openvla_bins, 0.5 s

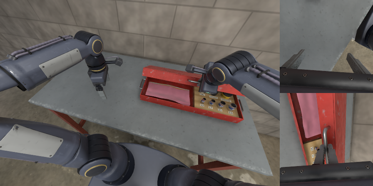R 281 -46 505, 17 9 98, 24 -97 5, 9. L -167 -26 536, 0 61 79, 6 79 -61, 110. Base. Camera 590, 0 -61 -79

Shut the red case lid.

121 173 145 115 125 130 0 128 128 128 128 128 128 255 128 128 128
